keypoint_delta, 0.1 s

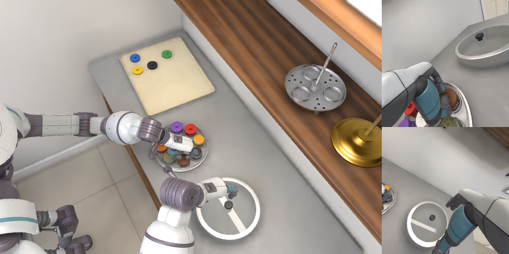R 62 1081 403, 0 100 0, 92 0 40, 119, tips 21 -14 152, 30 130 154, 6 130 155. L -32 1295 677, 7 100 1, -99 7 -11, 5, tips 24 -38 132, 27 -71 134, 9 -56 78. Base. Camera 1353, 0 84 54, 100 0 0

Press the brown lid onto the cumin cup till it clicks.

R500500500 L494473512491501500509500503t500508502i498492500m500501504 B500500500
